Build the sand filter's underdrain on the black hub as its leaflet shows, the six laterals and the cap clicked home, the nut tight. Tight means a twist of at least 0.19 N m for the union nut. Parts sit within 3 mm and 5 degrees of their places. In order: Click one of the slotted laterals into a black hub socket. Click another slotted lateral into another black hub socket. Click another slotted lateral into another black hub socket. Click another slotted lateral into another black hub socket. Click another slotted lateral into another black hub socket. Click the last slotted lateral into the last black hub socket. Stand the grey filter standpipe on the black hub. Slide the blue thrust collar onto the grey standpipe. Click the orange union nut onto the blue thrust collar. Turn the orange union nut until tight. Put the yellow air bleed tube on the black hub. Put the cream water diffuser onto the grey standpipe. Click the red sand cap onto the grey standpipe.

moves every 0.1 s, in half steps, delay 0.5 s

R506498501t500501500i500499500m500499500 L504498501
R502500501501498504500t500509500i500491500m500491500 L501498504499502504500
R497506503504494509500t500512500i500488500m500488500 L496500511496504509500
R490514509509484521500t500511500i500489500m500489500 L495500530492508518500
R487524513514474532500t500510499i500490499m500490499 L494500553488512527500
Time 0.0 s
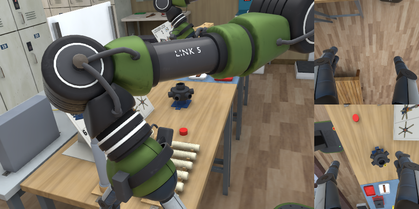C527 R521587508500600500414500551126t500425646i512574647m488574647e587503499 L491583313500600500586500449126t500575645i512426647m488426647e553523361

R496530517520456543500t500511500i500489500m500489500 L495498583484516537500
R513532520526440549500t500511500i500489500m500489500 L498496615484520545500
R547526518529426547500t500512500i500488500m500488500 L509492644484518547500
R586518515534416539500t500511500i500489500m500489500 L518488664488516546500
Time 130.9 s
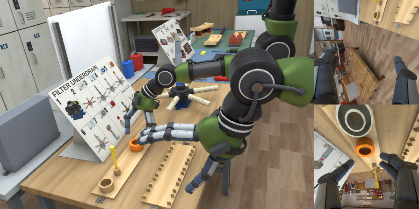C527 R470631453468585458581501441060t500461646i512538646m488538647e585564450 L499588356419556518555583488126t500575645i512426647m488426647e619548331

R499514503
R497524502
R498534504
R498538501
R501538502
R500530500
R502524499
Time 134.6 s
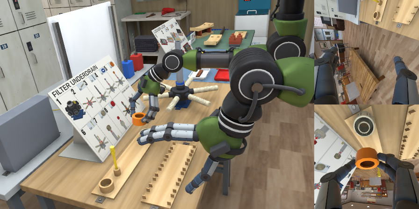C527 R475616463459583462575507435045t500470645i512532646m488531647e593564448 L499588356419556518555583488126t500575645i512426647m488426647e619548331

R569390613505536504500
R573398620504538502500
R574406626502540499500
R577418631498542497500
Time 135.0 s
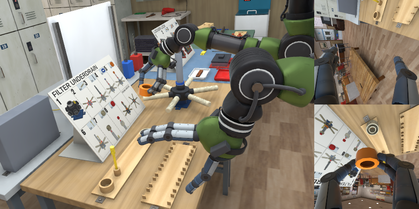C527 R484594478449581470564512424045t500470645i512532646m488531647e601564445 L499588356419556518555583488126t500575645i512426647m488426647e619548331

R578430637494544494500
R580446641491544492500
R580460641486544487500
R571478625483538487500
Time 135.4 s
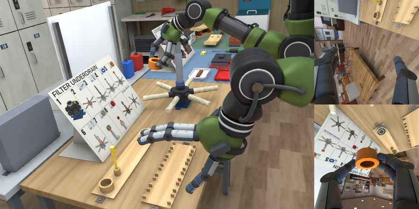C527 R494576496442580482548516414045t500470645i512532646m488531647e600564442 L499588356419556518555583488126t500575645i512426647m488426647e619548331

R558494602483532487500
R540506569487520489500
R522510538493512492500
R511508515
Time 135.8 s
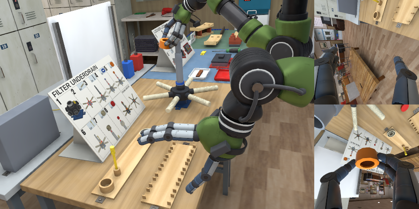C527 R507564518441581494527513405045t500470645i512532646m488531647e593564447 L499588356419556518555583488126t500575645i512426647m488426647e619548331

R505504504
hold
hold
hold
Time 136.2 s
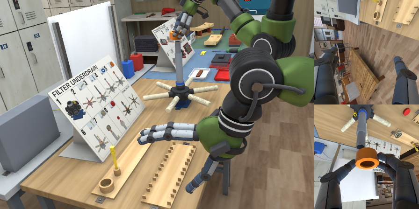C527 R517563535446584497510503401045t500470645i512532646m488531647e586564458 L499588356419556518555583488126t500575645i512426647m488426647e619548331

hold
hold
R500502500499500498500
R500506500500500496500
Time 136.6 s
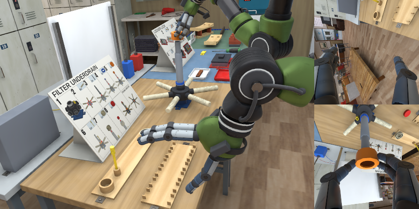C527 R518564537447585497508501400045t500470645i512532646m488531647e585564459 L499588356419556518555583488126t500575645i512426647m488426647e619548331

R499510503498500492500
R499516503499500489500
R499524503497500490500
R498532501
R500538500
R502542499
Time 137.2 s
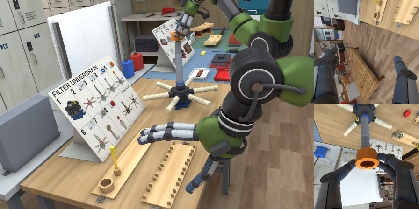C527 R518564538448585497508501400045t500470645i512532646m488531647e585564459 L499588356419556518555583488126t500575645i512426647m488426647e619548331

R502544499
R502544499
R502544499
R501544497
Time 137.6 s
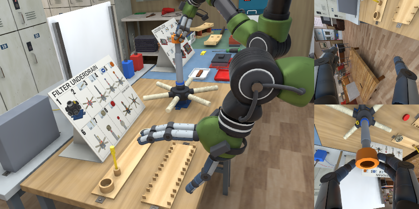C527 R518568538452588496508499400045t500470645i512532646m488531647e584563460 L499588356419556518555583488126t500575645i512426647m488426647e619548331

R501544497
R501540497
R502536499
R502530499
